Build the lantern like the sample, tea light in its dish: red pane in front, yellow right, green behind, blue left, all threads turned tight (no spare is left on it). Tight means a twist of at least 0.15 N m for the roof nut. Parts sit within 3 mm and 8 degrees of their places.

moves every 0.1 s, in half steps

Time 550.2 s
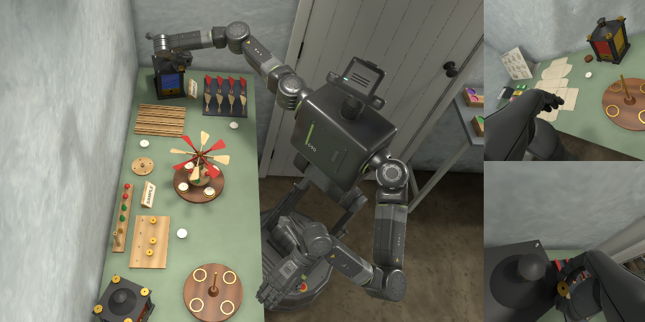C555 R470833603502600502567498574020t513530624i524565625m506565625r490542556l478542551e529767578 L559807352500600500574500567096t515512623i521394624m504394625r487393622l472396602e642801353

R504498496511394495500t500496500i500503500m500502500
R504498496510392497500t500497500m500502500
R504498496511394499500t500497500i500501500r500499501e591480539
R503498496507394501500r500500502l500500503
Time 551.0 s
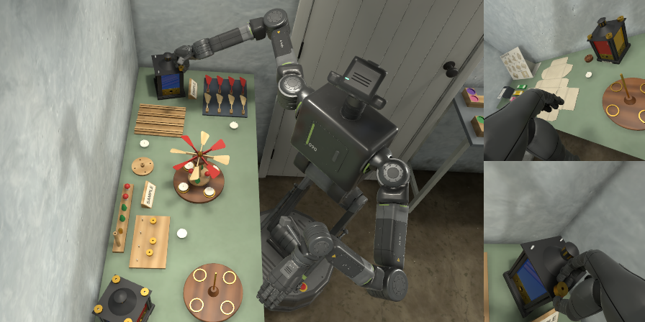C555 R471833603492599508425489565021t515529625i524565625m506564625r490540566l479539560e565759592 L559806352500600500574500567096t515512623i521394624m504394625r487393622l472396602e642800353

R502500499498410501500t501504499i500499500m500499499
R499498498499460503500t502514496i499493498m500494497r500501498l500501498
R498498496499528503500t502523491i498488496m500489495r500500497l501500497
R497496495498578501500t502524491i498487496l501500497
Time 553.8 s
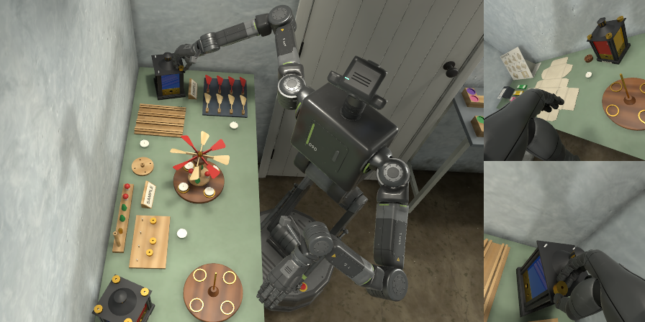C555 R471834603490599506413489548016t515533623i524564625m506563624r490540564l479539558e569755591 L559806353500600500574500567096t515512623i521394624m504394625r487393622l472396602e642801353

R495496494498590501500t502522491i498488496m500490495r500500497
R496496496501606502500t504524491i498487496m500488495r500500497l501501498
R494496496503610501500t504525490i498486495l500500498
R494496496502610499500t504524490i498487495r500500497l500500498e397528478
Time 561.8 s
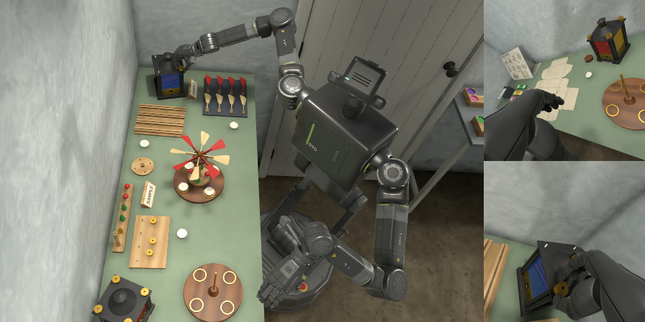C555 R471834603490599505409489540019t515531624i524565626m506564625r490540565l478539559e570757592 L559806353500600500574500567096t515512623i521394624m504394625r487393622l472396602e642801353

R498496496501536502500t503525490i498486495m500489495l501500497
R496496496500580500500t502522491r500500497
R496494496501600502500t503524490i498485495m499488495r500500497l501501498e443542497
R496494496501610502500l501501498
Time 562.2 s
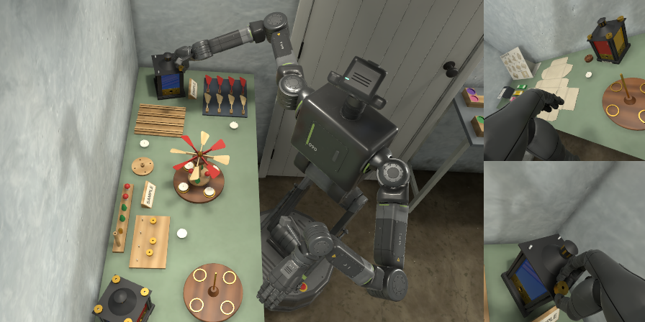C555 R471834603493599509443489581016t514533623i524564625m506563625r490540561l479540556e565763592 L559806352500600500574500567096t515512623i521394624m504394625r487393622l472396602e642801353

R494494496501612502500t504524491r500500497l500500498
R495496498500610500500t504523492i497487496r500500497l500500498
R496494497502608499500t505521492i497489496m500490496l500500498
R496496497502610499500t505519493i498490497m500492497r500501498l500501498
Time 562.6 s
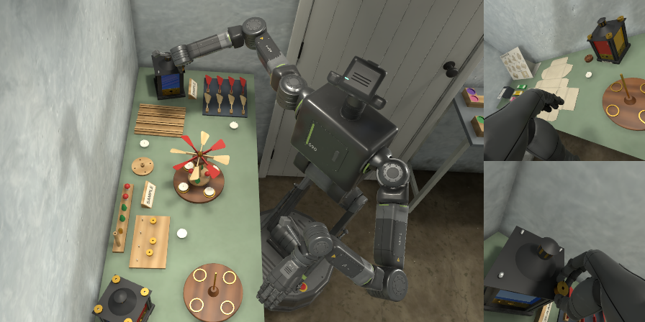C555 R470834603501599511513489599016t514532624i524563625m506563624r490540559l479540553e545767587 L559806352500600500574500567096t515512623i521394624m504394625r487393622l472396602e642800353

R496496497502612499500t504516495i498491498m500494498
R497496499500608500500t501507498i499496499m500497499
R497496499499600498500t499500500i500500499m500500499r500499501l500499501
R499496498501558497500t499499500i500500499m500501500
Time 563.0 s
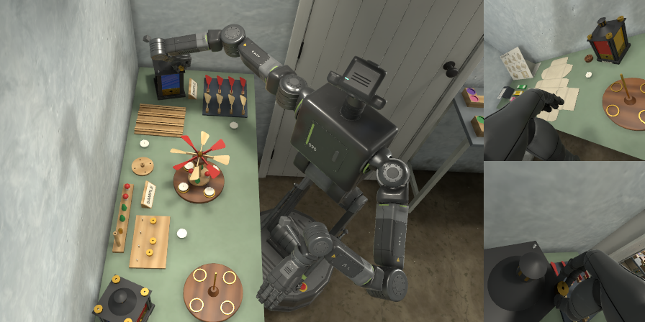C555 R470834603509599507574489567019t514531624i524565625m506564625r490540558l478540553e525768575 L559806352500600500574500567096t515512623i521394624m504394625r487393622l472396602e642800353

R500496496502486499500t500498500i500501500m500501500
R504494496501430502500t501498500i500502500m500501500e569504548
R507494496499404503500t500496500i500503500m500502499
R506496499500396500500t500497500m500503499
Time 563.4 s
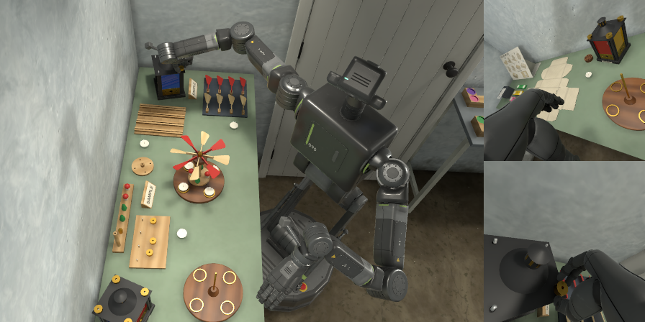C555 R470833603504599511535489593024t514528624i524568625m506567625r490540559l478540553e533769581 L559806352500600500574500567096t515512623i521394624m504394625r487393622l472396602e642801353

R504498500502394499500i500501500e603488549
R504498498500392500500t501498500m500500501r500500502l500500502
R503498496498394501500r500500503l500500503
R504496498498394501500m501500500r500500503l500500503e605486526
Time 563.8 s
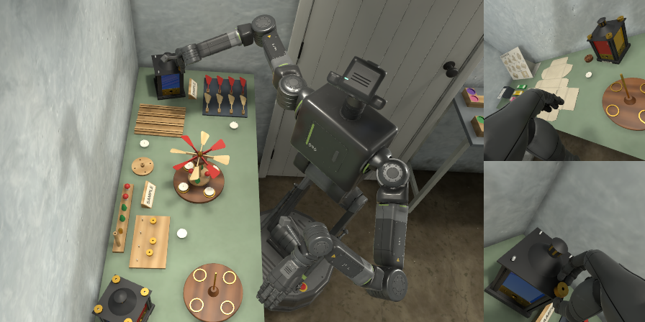C555 R470833603496599511463489592027t514526624i524568625m506568625r490539561l478540556e554766590 L559806352500600500574500567096t515512623i521394624m504394625r487393622l472396602e642801353

R504498500500394500500m501500500l500500503
R504500500501396502500t501502500i500497500m500497500r500501505l501499504
R504500500498404501500t501503500i500496500
R503498501498420501500i500496500m500496500
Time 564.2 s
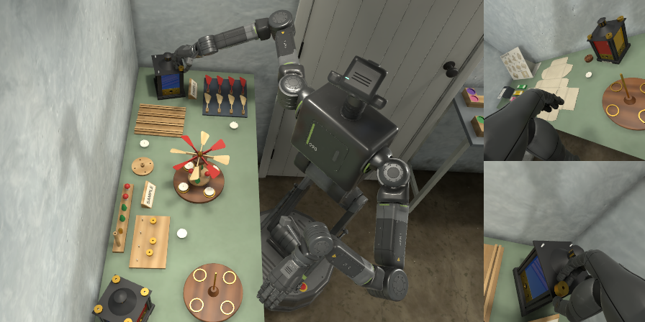C555 R471834603491599506412489547023t515528624i524566625m506566625r491540566l479539560e570760592 L559806353500600500574500567096t515512623i521394624m504394625r487393622l472396602e642800353

R499496503499452503500t500503501i500496500m501500500
Ri499500500m500501500
Rt500503500m500501500
Rt501510497i499495499m499493498r500500498l500500498
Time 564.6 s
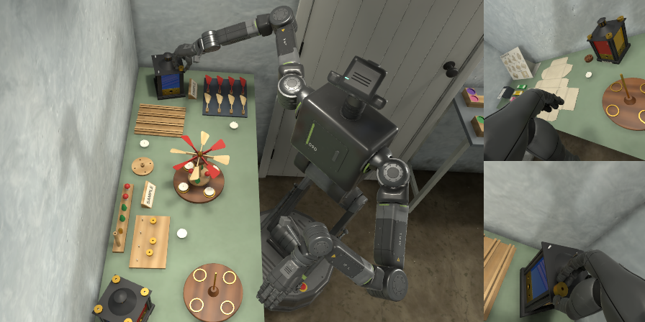C555 R471833603489599504407488534021t515530625i523565625m506566625r491540566l479539560e571755592 L559806352500600500574500567096t515512623i521394624m504394625r487393622l472396602e642800353

Rt502517494i499490497m500490496r500500497
Rt501512496i499492498m500493498l501500497
Rt501513496i499493498m500493498r499500497l501501497
R497496499t501516494i499492497m499492497r499500497
Rt501518494l500500498
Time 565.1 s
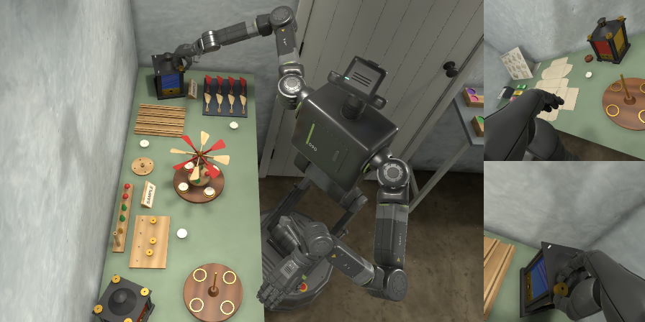C555 R471834603489599504407488534017t516531624i524562625m506563625r490540562l479540556e570755592 L559806352500600500574500567096t515512623i521394624m504394625r487393622l472396602e642800353

Rt501519494i499491498m500491497r500500497l500500498
Rt501522492i498490497m500490496l500500498
Rt502524491i498489497m500489496r500501497l500501498
Rt502523492r500501497l500501498
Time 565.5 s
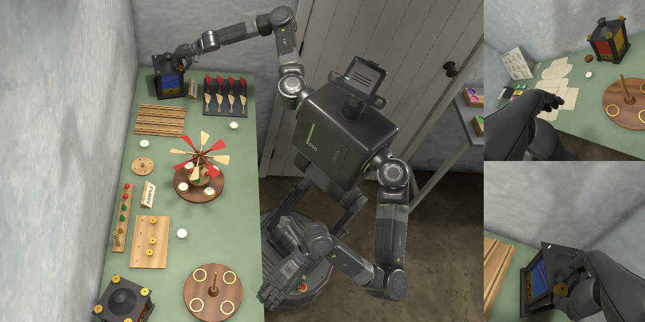C555 R471834603489599504407488534016t516531624i524561625m506563625r490540559l479540554e570755592 L559806352500600500574500567096t515512623i521394624m504394625r487393622l472396602e642800353

R501498497500520500500t501521493i498491497m500491496l500501498
R501498497499550498500t501519493r500501498
R501498497500578500500t501516495i499493498m500493497l500501499e481550503
R498498496502596499500t501514496i499494498m499493498r500501499l500501499
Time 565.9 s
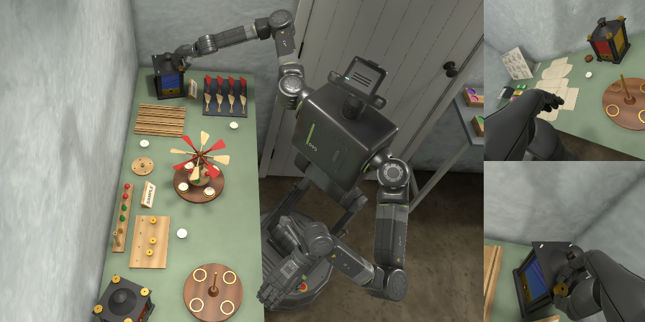C555 R471834603491599506421489560016t515531624i524562625m507563625r490542557l478541552e569761592 L559806352500600500574500567096t515512623i521394624m504394625r487393622l472396602e642800353

R498498496503604501500t501513496m499494498r500502499
R496498497502608499500
R496498497500610500500t501512497e391526474
R496498497499608498500t501513496i499495498
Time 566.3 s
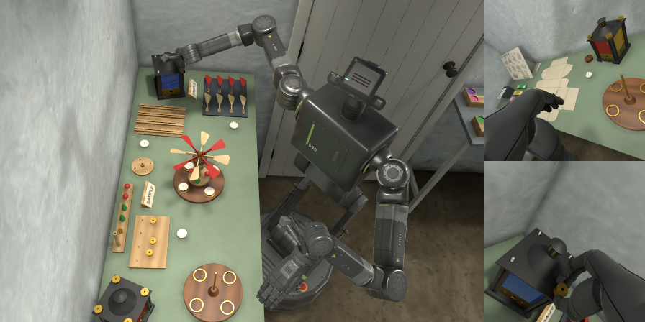C555 R470834603497599511481489597017t514530624i524561625m506563625r490543556l478542551e552767589 L559806352500600500574500567096t515512623i521394624m504394625r487393622l472396602e642801353

R498498496501608497500t502515495
R498498496501608497500
R499498498500604500500t502508498i500497499m500497499
R499498498500596500500t500499500i500499500m500499500
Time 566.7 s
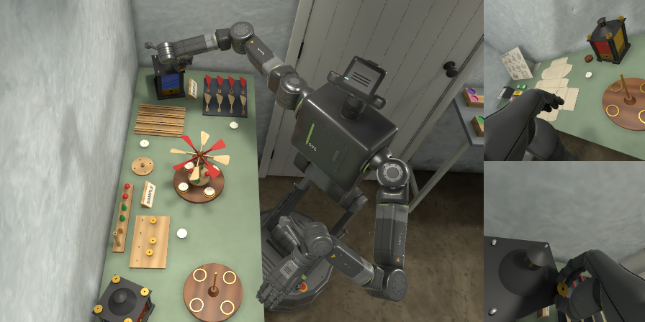C555 R470834603506599510552489585017t514531624i524562625m506564625r490543556l478542551e530769579 L559806352500600500574500567096t515512623i521394624m504394625r487393622l472396602e642800353

R499498498500576500500t500498500i500501500m500501500
R501496497500512500500t500498500m500501500
R503498496500448500500t500497500i499502499m500501499
R505498497500408500500t500497500i499502499m500501499e588506559
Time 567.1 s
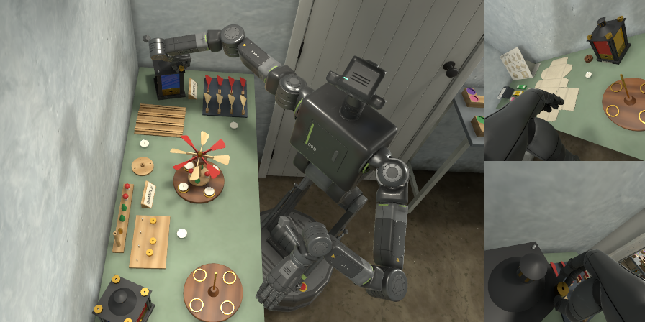C555 R470834603508599509564488576022t514528624i524564625m506566625r490543556l478542551e526769577 L559807352500600500574500567096t515512623i521394624m504394625r487393622l472396602e642800353

R505496497500396500500t500497500i500502500m500503499
R505496497500394500500m500502500
R504496498500394500500
R504498498500392500500i500501500r500499502l500499501e614486539
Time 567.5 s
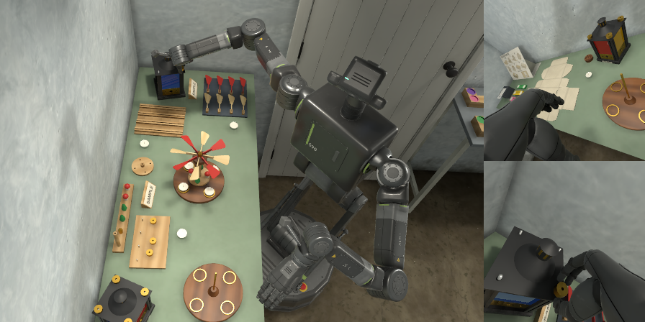C555 R470834603500599512497488599026t514526624i524566625m506568625r490543556l478542551e546767587 L559806352500600500574500567096t515512623i521394624m504394625r487393622l472396602e642800353

R504498500500394500500t501501501i500500501r500497510l501497509
R504498500498392501500t501504501i500497501m500496501r500497510
R503496501498394501500m500496500
R503498501498400501500t501505500i500496500m500495500
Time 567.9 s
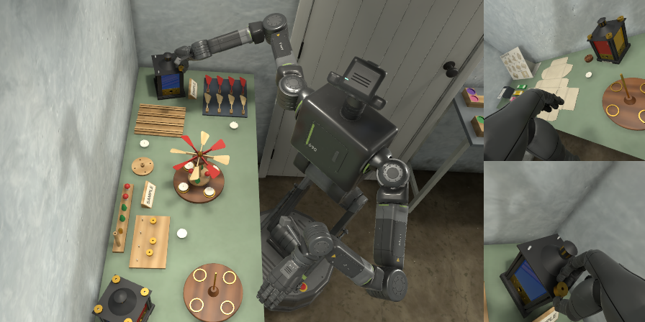C555 R471834603493599508430489570022t515528625i524564626m506565626r490540565l479539559e567764592 L559806352500600500574500567096t515512623i521394624m504394625r487393622l472396602e642801353

R503500501499414503500t501506499i499496499m500498499
R501498502499462503500t501513496i499492498m500495498r500500498l500501498
R500498500499522503500t501517494i498490496m500493496r500500497l501500497
R496498497500570500500t500515495i499490497m500493497l501500497
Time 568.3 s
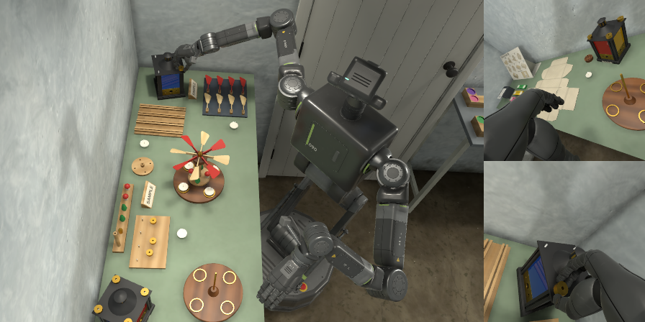C555 R471834603490599505413489548017t516532624i524563626m506564625r490540564l479539558e571760592 L559806352500600500574500567096t515512623i521394624m504394625r487393622l472396602e642801353

R496496497500594500500t500515495m500492497r500500497l501501497
R496496497500606500500t502519494i498489497m500490497r500500497l501500497e420534491
R496496497501610502500t503520493l500500498
R497496499502610499500t503519494i498491497r500500497l500500498
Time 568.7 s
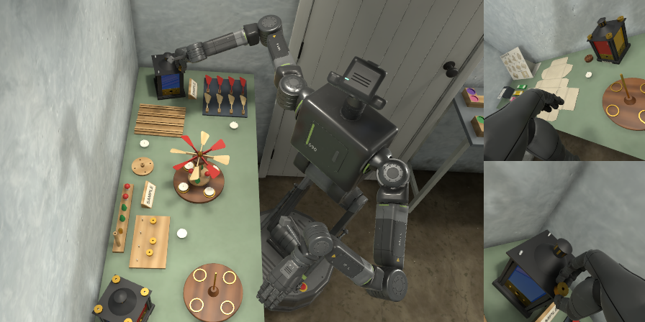C555 R471834603495599510463489592016t514531624i524561625m506563625r490540561l479539555e557767591 L559806352500600500574500567096t515512623i521394624m504394625r487393622l472396602e642801353

R497496499501608497500t503517495i499492498m499492497l500500498
R499496498501606497500t503515496i499494498m499494498r500501497l500501498
R499498498502608499500t503512496i499495498m500495498l500501498
R499498498501606497500t501506498i499498499m500497499r500500499l500500499
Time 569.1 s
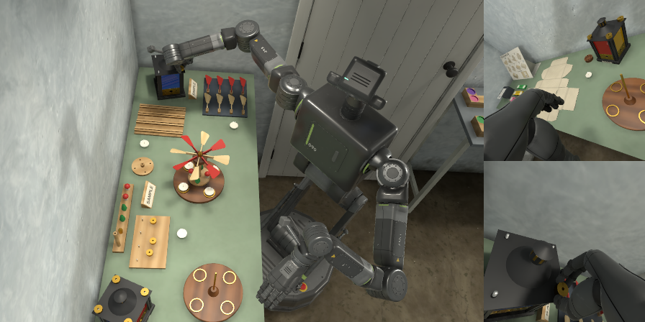C555 R470834603504599511536488592017t514531624i524561625m506563625r491541558l479540552e535769582 L559806352500600500574500567096t515512623i521394624m504394625r487393622l472396602e642801353

R499498498499602498500t499500500i500499500m501500500r500499501l500499501
R499496498500570500500t500499500i500501500m500501500
R501496497500500500500t500498500i500501500m500501500
R504498496500438500500t500498500i500502499m500501499r500500501
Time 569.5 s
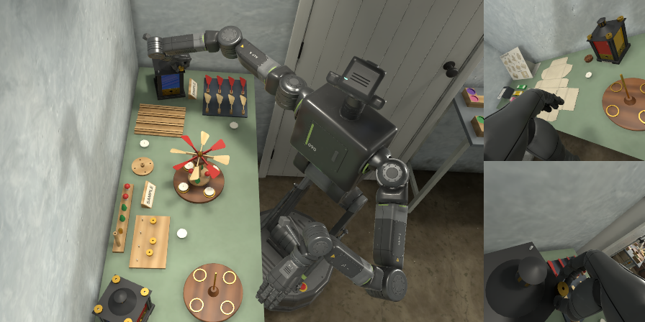C555 R470834603509599508572488568021t514529624i524564626m506566626r491540559l479539553e523769574 L559807352500600500574500567096t515512623i521394624m504394625r487393622l472396602e642801353

R505496497500404500500t500497500m500502499
R506496499501396502500t501496500i499505500m500504500r500500503l500500502
R504496500501394502500t501497500i499505500m500503500r500500503
R504498498500396500500i499503500m500501500l500501504e605486544
